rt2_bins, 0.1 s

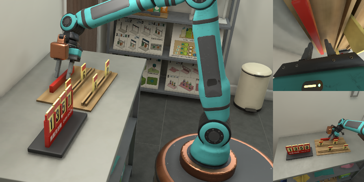R 721 147 36, -3 53 -85, -100 -5 1, 40. Camera 107 1343 673, 21 -86 -46, -96 -28 8

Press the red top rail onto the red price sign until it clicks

0 128 128 128 128 128 127 163
